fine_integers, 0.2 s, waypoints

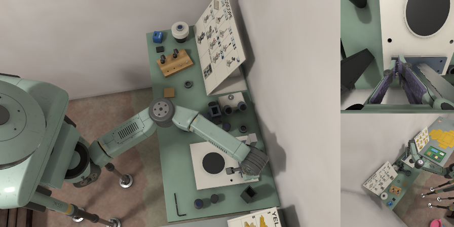R 821 142 51, -2 9 -100, -35 93 9, 4. Base. Camera 708 -187 1295, -18 39 -90, 97 21 -10
82105,14242,5116,5629,-30812,-1453,406,0,0,0

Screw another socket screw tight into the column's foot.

82047,14152,5016,-1496,-30994,-1367,145,6,-4,-3
